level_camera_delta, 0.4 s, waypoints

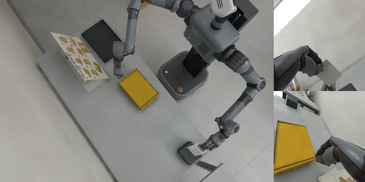R -105 1343 431, 1 100 -1, -10 0 -99, 0, tips 17 43 124, 24 54 125, 6 52 124, -13 41 61. L 409 1301 -52, -69 51 -52, 42 86 29, 0, tips 17 -40 124, 24 -55 124, 6 -52 125, -13 -41 61. Base. Camera 1511, 0 97 22, 100 0 0

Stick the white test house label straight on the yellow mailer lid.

R499500500500500500501t501504499i500497499m500499500r500500500 L435427511501498502501t501495499i500501500m500503499r500500500
